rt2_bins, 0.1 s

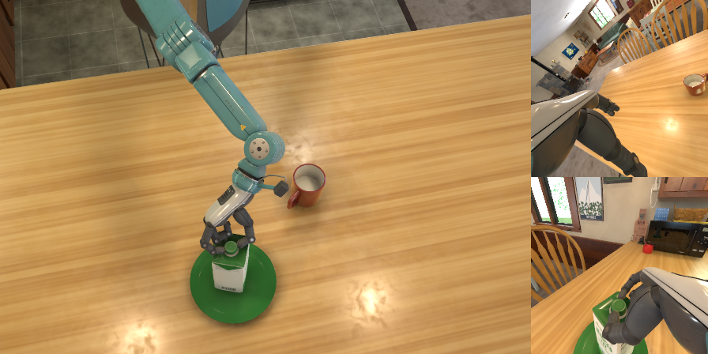R 598 -671 196, 46 -41 -79, -65 -76 1, 17, tips 19 24 107, 20 68 109, 6 44 63. L 467 -77 397, 0 0 -100, -100 0 0, 96, tips 15 12 123, 21 -106 124, 4 -106 125. Camera 819 -988 1246, -21 42 -88, 84 53 5

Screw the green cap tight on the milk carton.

0 128 128 129 129 128 149 190 127 129 127 127 128 127 128 128 130 128 128 128 128 128 128 0 128 128 128 128 128 128 128 128 128
